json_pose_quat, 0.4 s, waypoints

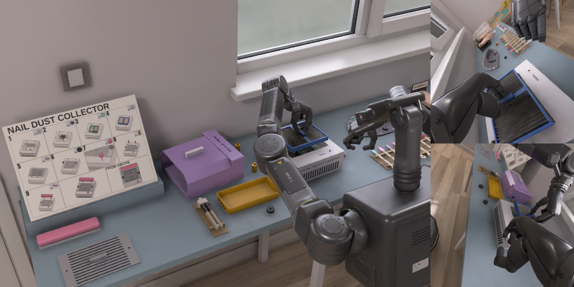R 459 -189 133, 0 0 -100, 50 87 0, 13, tips 17 27 107, 18 66 108, 6 44 74, -10 40 66, -21 39 59. L 646 -76 139, 0 -2 -100, 0 100 -2, 6, tips 15 -36 124, 24 -58 125, 6 -57 125, -10 -40 59, -20 -38 54. Base. Camera -550 809 1099, 75 -34 -57, -43 -90 -2
{"right": {"position": [0.459, -0.189, 0.133], "rotation": [0.002, 0.259, 0.966, -0.001], "gripper": 0.013, "thumb": [0.017, 0.027, 0.107], "index": [0.018, 0.066, 0.108], "middle": [0.006, 0.044, 0.074], "ring": [-0.010, 0.040, 0.066], "little": [-0.021, 0.039, 0.059]}, "left": {"position": [0.646, -0.076, 0.139], "rotation": [0.000, 0.001, -1.000, 0.009], "gripper": 0.006, "thumb": [0.015, -0.036, 0.124], "index": [0.024, -0.058, 0.125], "middle": [0.006, -0.057, 0.125], "ring": [-0.010, -0.040, 0.059], "little": [-0.020, -0.038, 0.054]}, "base": [0.000, 0.000, 0.000]}

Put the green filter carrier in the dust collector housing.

{"right": {"position": [0.459, -0.189, 0.132]}, "left": {"position": [0.643, -0.082, 0.117], "rotation": [-0.029, 0.001, -0.999, -0.023], "gripper": 0.000, "thumb": [0.018, -0.064, 0.111], "index": [0.021, -0.045, 0.120], "middle": [0.005, -0.044, 0.118], "little": [-0.020, -0.038, 0.055]}}
